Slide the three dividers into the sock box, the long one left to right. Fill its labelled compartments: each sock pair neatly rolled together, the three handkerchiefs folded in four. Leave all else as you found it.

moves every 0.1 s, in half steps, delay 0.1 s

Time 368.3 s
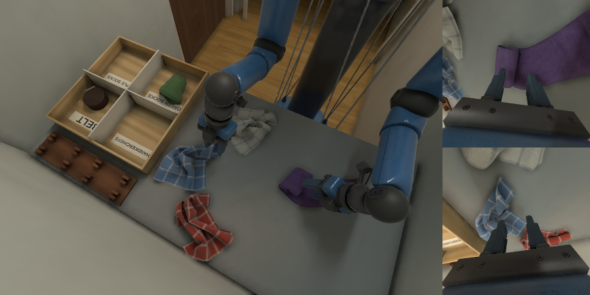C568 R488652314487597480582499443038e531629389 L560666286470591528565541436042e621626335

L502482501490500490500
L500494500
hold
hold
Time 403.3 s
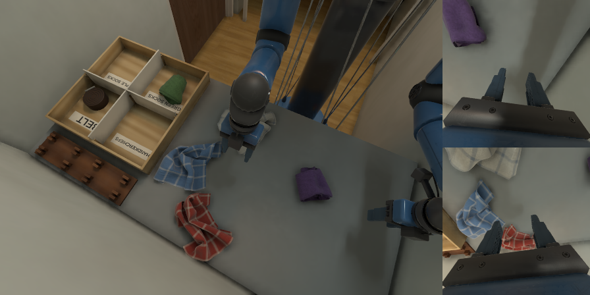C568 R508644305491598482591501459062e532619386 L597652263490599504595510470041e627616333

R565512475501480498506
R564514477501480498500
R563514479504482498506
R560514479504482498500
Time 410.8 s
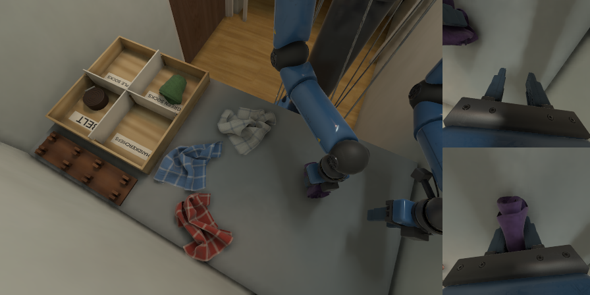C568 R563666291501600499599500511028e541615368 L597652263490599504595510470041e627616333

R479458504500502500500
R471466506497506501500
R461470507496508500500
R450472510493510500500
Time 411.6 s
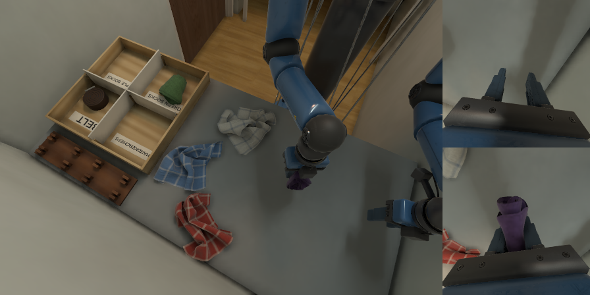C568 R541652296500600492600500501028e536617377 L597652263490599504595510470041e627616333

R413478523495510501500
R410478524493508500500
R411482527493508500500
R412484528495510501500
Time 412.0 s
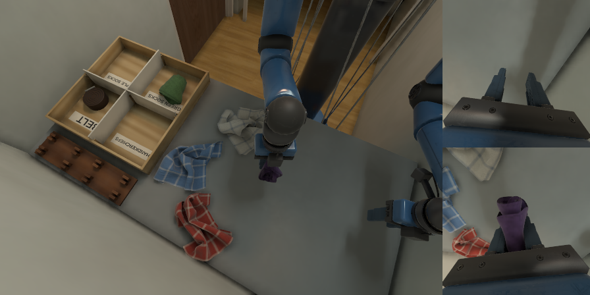C568 R522648301500599487600499494028e533618383 L597652263490599504595510470041e627616333

R417486531495510501500
R422488531495510501500
R427492534495510501500
R432492537496508502500
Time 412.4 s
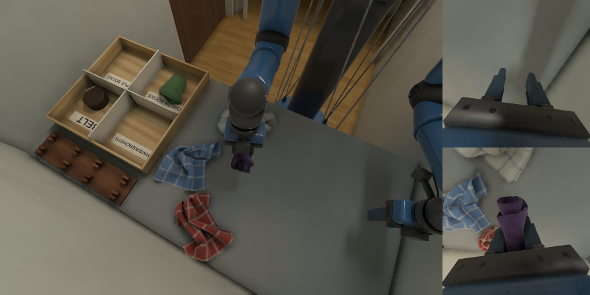C568 R504645308499598483599499487028e532619387 L597652263490599504595510470041e627616333

R439492538498508503500
R441494542499508502500
R440494544499508502500
R442494545499508502500
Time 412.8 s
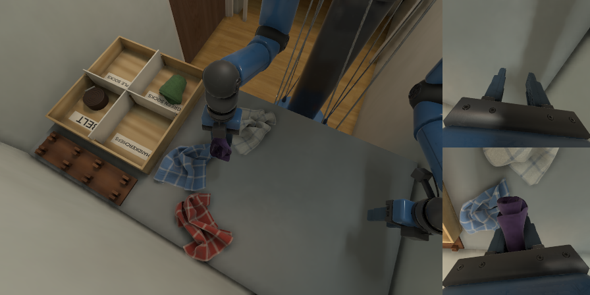C568 R491644317497598481598500481028e532619390 L597652263490599504595510470041e627616333

R443494546499510502500
R445494547497510501500
R457496538
R480498518
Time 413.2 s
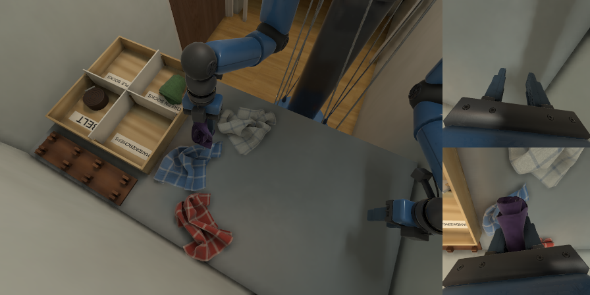C568 R479643327496598479597499476028e532619391 L597652263490599504595510470041e627616333

hold
hold
R500498500502502501500
hold
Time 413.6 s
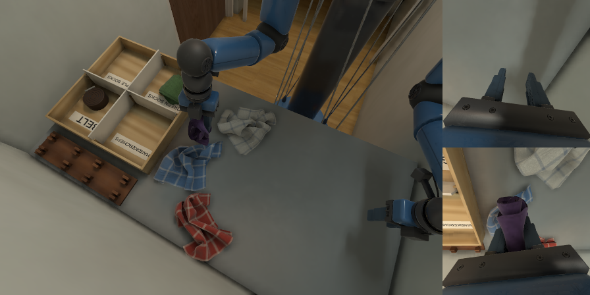C568 R479642327495598480597500475028e532619391 L597652263490599504595510470041e627616333

R491500508500502500500
R470498529497504501500
R451496545497508501500
R445496551497508501500
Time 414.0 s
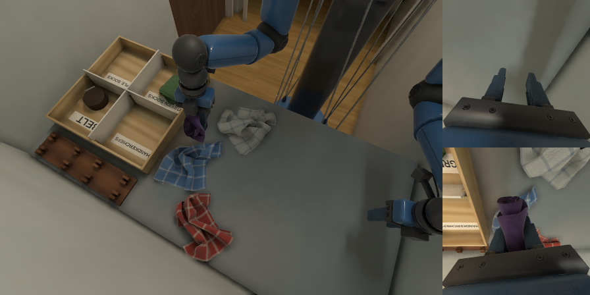C568 R473642333494598479596500472028e532619391 L597652263490599504595510470041e627616333

R445496551499508502500
R444496553499508502500
R444498553499508502500
R444498553499508502500
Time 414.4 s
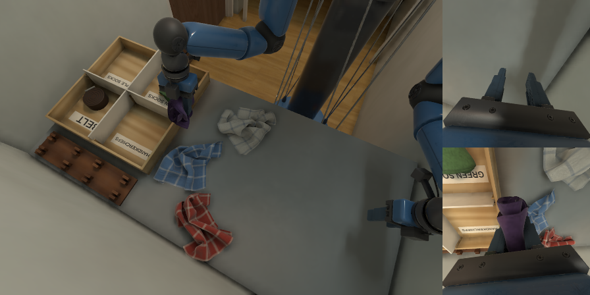C568 R460642345492597478594500467028e529619391 L597652263490599504595510470041e627616333

R444498553500508500500
R442498556503506499500
R440500560505506499500
R438500563505504499500
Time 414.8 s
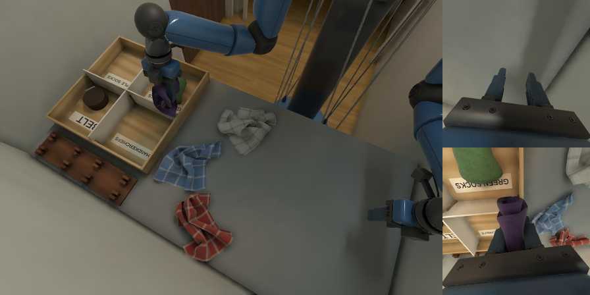C568 R447642357492598479593499462028e521618390 L597652263490599504595510470041e627616333

R437500565505504499500
R435500569508504498500
R434500570508504498500
R434500570506504497500
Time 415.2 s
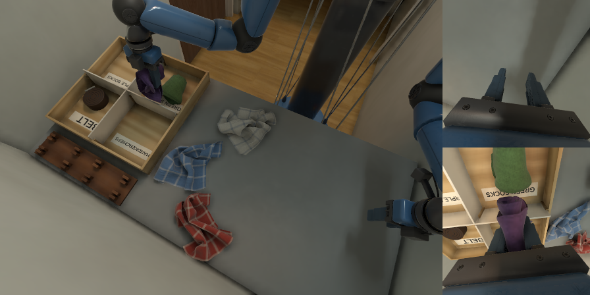C568 R433642372494599484592499460028e509616391 L597652263490599504595510470041e627616333

R436500571505504499500
R438500568507504500500
R440500564507504500500
R443500562506504497500
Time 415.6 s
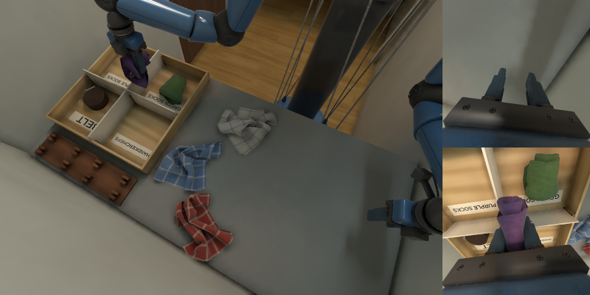C568 R419642387495599488591499458028e497611394 L597652263490599504595510470041e627616333

R447500559506504497500
R452502555507504500500
R459502548507504500500
R464500539505504499500
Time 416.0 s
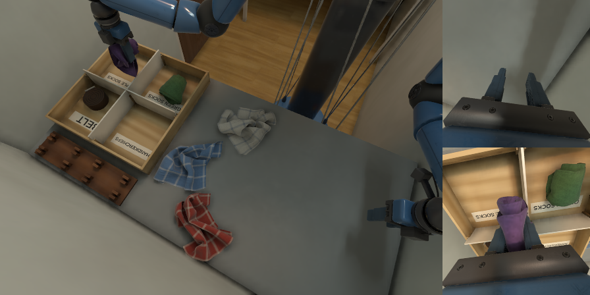C568 R408643399497600493589499455028e487606397 L597652263490599504595510470041e627616333

R469502533505504499500
R475510527505502499500
R477518524
R480528523503502499500
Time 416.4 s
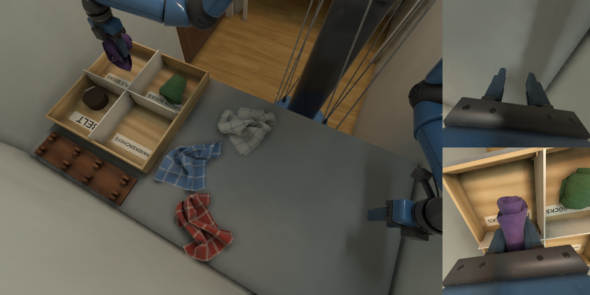C568 R402645406499600496589499454028e481602400 L597652263490599504595510470041e627616333

R481536521504500500500
R484542516504500500500
R488546514503500499500
R491550511504500498500
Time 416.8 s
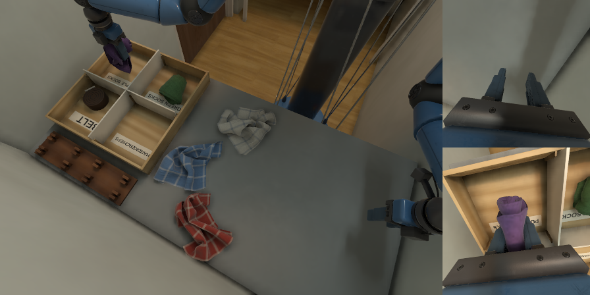C568 R398654410500600499589500454028e478599401 L597652263490599504595510470041e627616333

R493544508
R496522502
hold
hold
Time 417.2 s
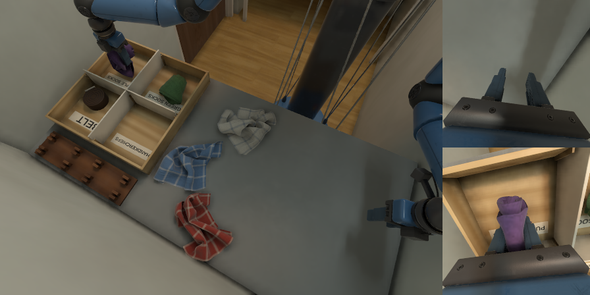C568 R397660411501600500589500454028e477598401 L597652263490599504595510470041e627616333

hold
hold
R500510500
R500522500
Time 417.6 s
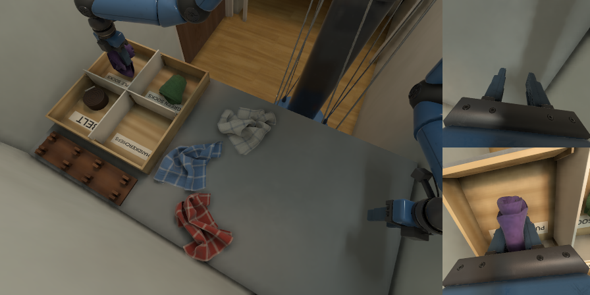C568 R398661411500600500589500454028e477598401 L597652263490599504595510470041e627616333

R499526502
R502524501
R502524501
R500524500
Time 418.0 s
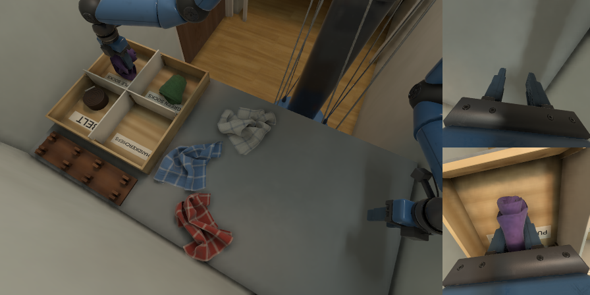C568 R398667411500600500589500454028e476598401 L597652263490599504595510470041e627616333

R500524500
R500524500501502503500
R499524502
R502522501
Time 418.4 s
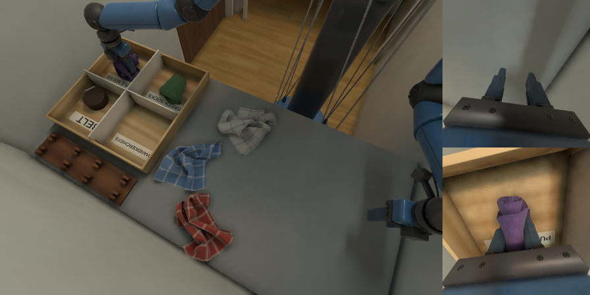C568 R398673411500600500588500453028e475597401 L597652263490599504595510470041e627616333

R502512501500500500500
hold
R500502500
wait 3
R500502500500500500507
hold
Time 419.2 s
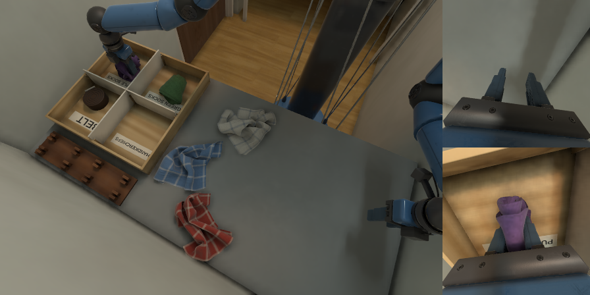C568 R398674411499600500588501453028e475597401 L597652263490599504595510470041e627616333

R500500500
hold
R500500500500500500508
hold
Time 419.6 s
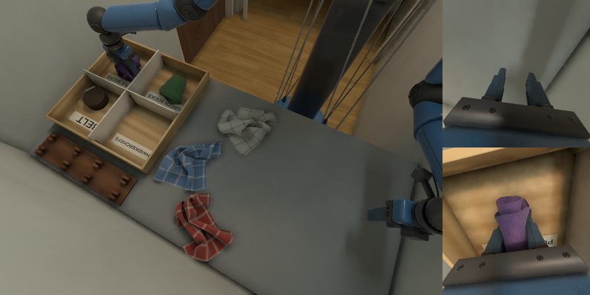C568 R398675411500600500588501453044e475597401 L597652263490599504595510470041e627616333

hold
hold
R500500500498500499509
hold
R500498500500500500497
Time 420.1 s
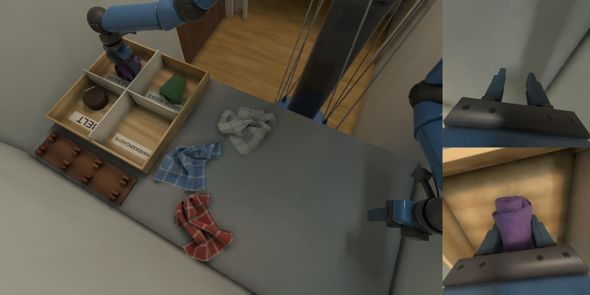C568 R398675411500600500588500453053e475596401 L597652263490599504595510470041e627616333

R500498500500500500490
R500500500500500500490
R500500500500500500490
hold
R500498500500500500509
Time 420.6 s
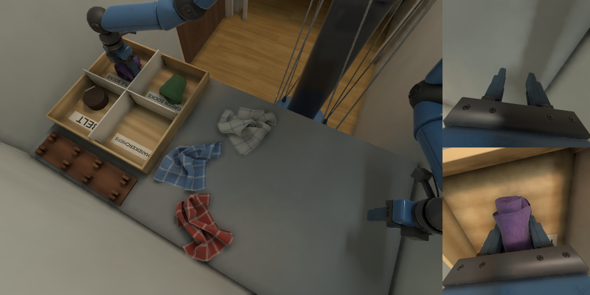C568 R398675411500600500588500453043e475596401 L597652263490599504595510470041e627616333

hold
hold
hold
hold
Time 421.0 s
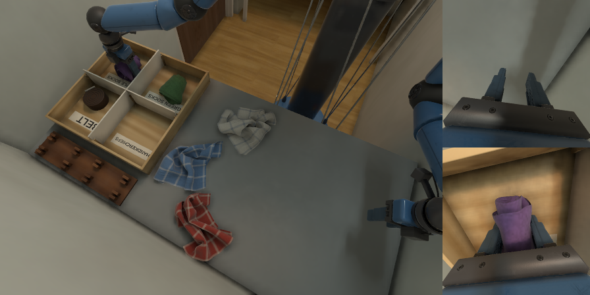C568 R398674411500600500588500453052e475597401 L597652263490599504595510470041e627616333

R500500500500500500509
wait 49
R500498500500500500508
hold
hold
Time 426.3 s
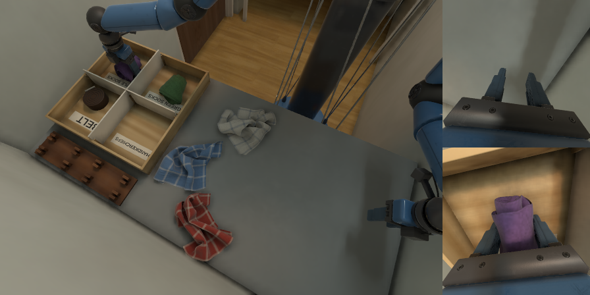C568 R398674411500600500588500453061e475596401 L597652263490599504595510470041e627616333

hold
hold
hold
R500500500500500500509
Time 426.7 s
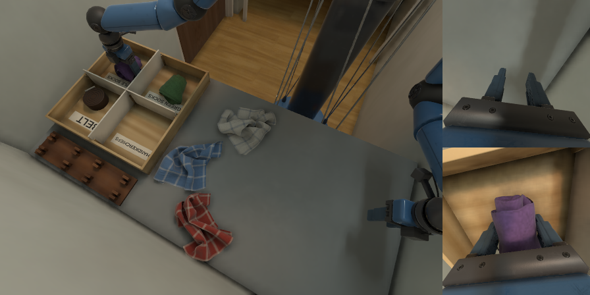C568 R398674411500600500588500453069e475596401 L597652263490599504595510470041e627616333

hold
hold
hold
R500498500500500500508
hold
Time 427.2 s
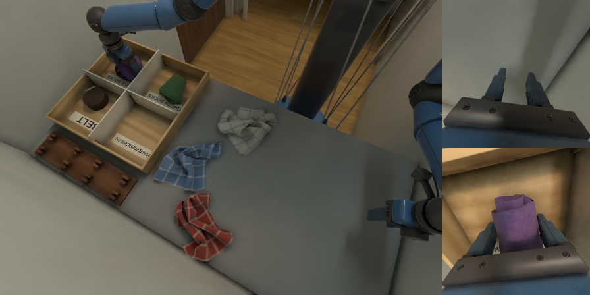C568 R398674411500600500588500453084e475596401 L597652263490599504595510470041e627616333

hold
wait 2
R500498500
R500496500500500500504
R502494501
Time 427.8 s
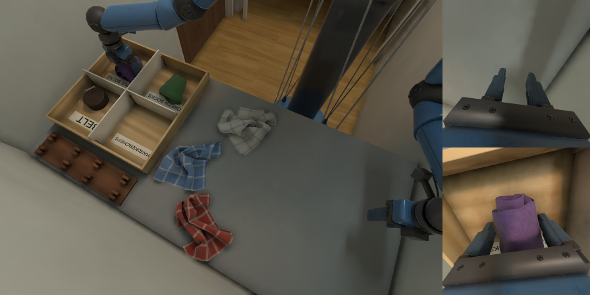C568 R398674411500600500588500453086e475596401 L597652263490599504595510470041e627616333

R502492501
R500488500
R500482500
R500478500
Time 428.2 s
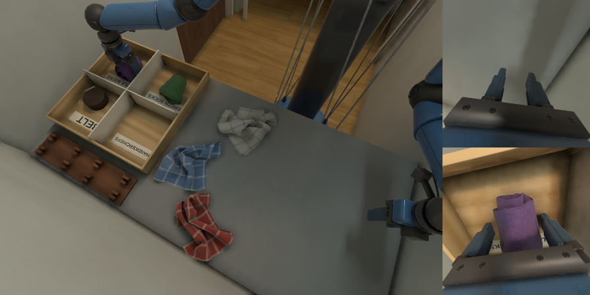C568 R398671411500600500588500453090e475597401 L597652263490599504595510470041e627616333

R500472500
R500466500
R502460501
R502456501
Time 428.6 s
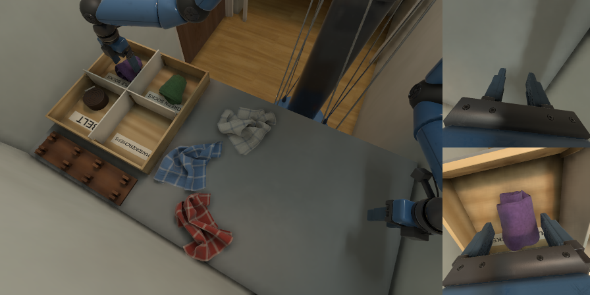C568 R398664411500600500588500453090e477598401 L597652263490599504595510470041e627616333

R500464500
hold
R500496500
hold
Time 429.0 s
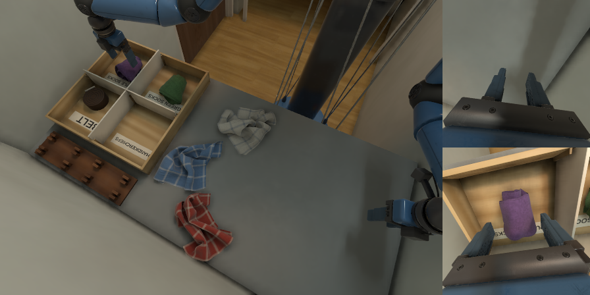C568 R398659411500600500588500453090e477598401 L597652263490599504595510470041e627616333

hold
R504468498499500502490
R508438493496500502480
R513440489
R517456487497500501475
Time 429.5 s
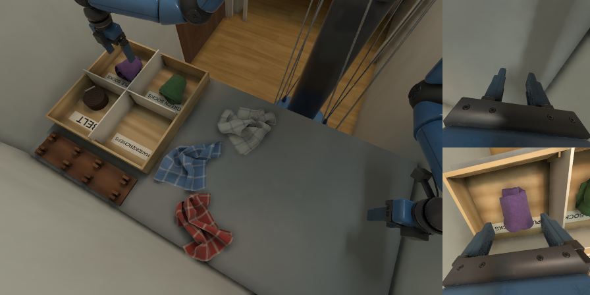C568 R399650409499600498588500453085e479600401 L597652263490599504595510470041e627616333

R522474483497500501500
R527488481496502502490
R534496478495502501500
R538496474496500500495
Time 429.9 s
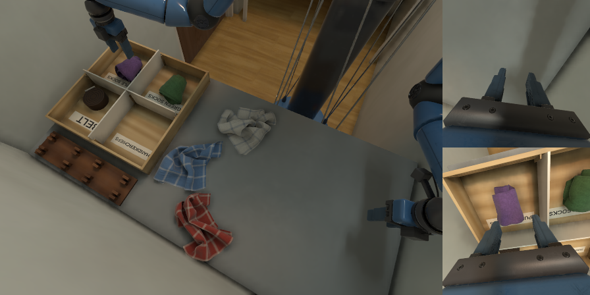C568 R405646405497600495588500452060e485604399 L597652263490599504595510470041e627616333

R548496470497500501500
R555496465496502502495
R560496461
R564498456497502501495
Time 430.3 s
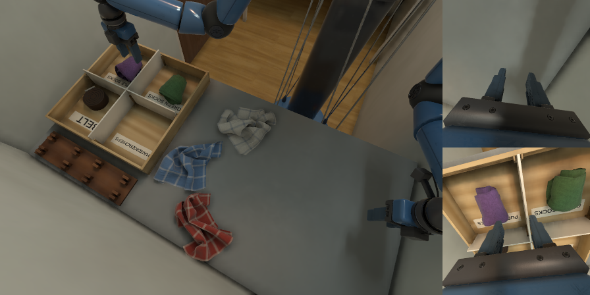C568 R417645397496600493588501452050e495610396 L597652263490599504595510470041e627616333

R571498453496502500500
R577498450496500500495
R584500447496500502500
R581504448496502502500
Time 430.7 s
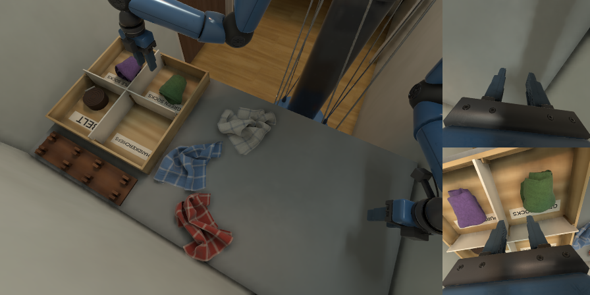C568 R434645386494599491587501451040e511616393 L597652263490599504595510470041e627616333

R551502467
hold
R500502500
hold
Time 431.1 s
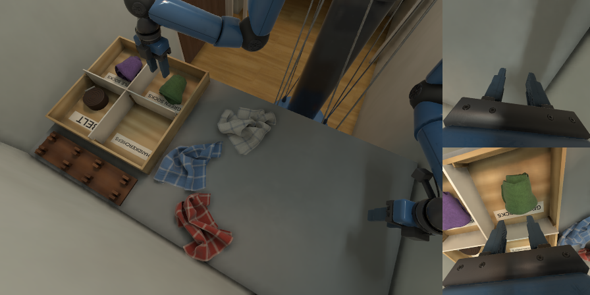C568 R440645382493599490587501450040e518618393 L597652263490599504595510470041e627616333

hold
hold
R515496474
R528496447497502501497
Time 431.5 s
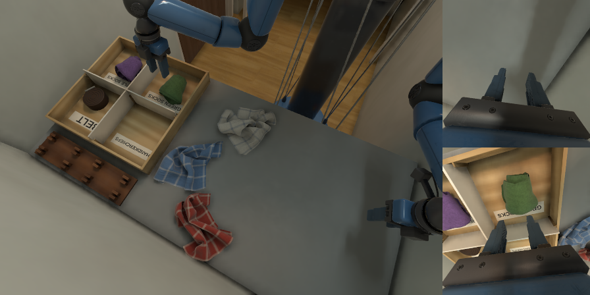C568 R441645380494599490587500450040e518618392 L597652263490599504595510470041e627616333

R533498438497504501500
R537500440497506501500
R537500440497506501500
R540500440496504500500
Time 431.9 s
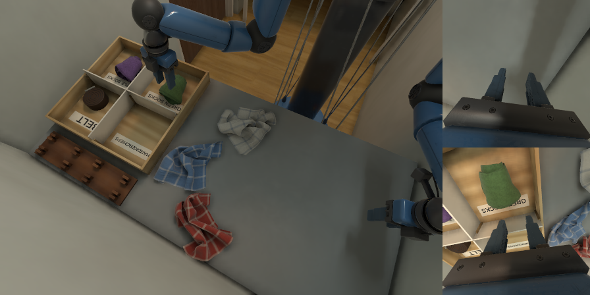C568 R449645367492599489585501447037e525619391 L597652263490599504595510470041e627616333

R541498441496504500500
R543500442497504501500
R542500443497504501500
R544500444497504501497
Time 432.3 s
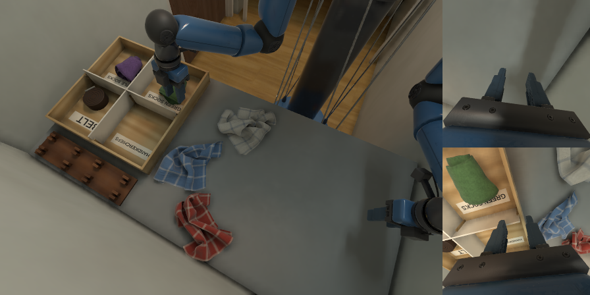C568 R458645354491599487583500444037e530619392 L597652263490599504595510470041e627616333

R547500446497504501500
R549500447497504501500
R551500448498504499500
R552502447499506497500
